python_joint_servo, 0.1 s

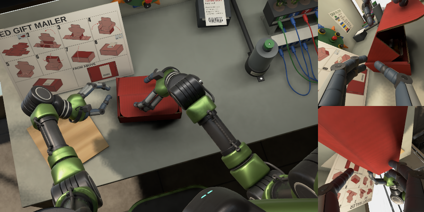R joints -23 -5 105 -8 -57 -110, 498 15 988, 15 60 -78, -86 47 20, 80, tips 0 -49 146, 12 48 147, -12 48 147. L joints 14 15 61 39 -105 -50, 547 135 934, 34 -86 -38, -81 -6 -59, 16, tips 0 16 145, 12 -16 146, -12 -18 146. Torso joints 787. Base. Camera 88 78 2168, 29 -8 -95, -27 -96 0
right.servo_j([-0.395, -0.090, 1.841, -0.132, -0.999, -1.918])
right.gripper.move(0.080)
right.move_thumb(0.000, -0.049, 0.146)
right.move_index(0.012, 0.048, 0.147)
right.move_middle(-0.012, 0.048, 0.147)
left.servo_j([0.239, 0.269, 1.070, 0.685, -1.824, -0.867])
left.gripper.move(0.016)
left.move_thumb(0.000, 0.016, 0.145)
left.move_index(0.012, -0.016, 0.146)
left.move_middle(-0.012, -0.018, 0.146)
torso.move(0.787)
base.move(0.000, 0.000, 0.000)

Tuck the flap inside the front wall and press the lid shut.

right.servo_j([-0.395, -0.091, 1.842, -0.132, -0.998, -1.918])
right.move_thumb(0.000, -0.049, 0.145)
right.move_index(0.012, 0.048, 0.146)
right.move_middle(-0.012, 0.047, 0.146)
left.servo_j([0.137, 0.430, 0.911, 0.444, -1.705, -1.085])
left.gripper.move(0.017)
left.move_thumb(0.000, 0.018, 0.146)
left.move_index(0.012, -0.017, 0.147)
left.move_middle(-0.012, -0.019, 0.147)
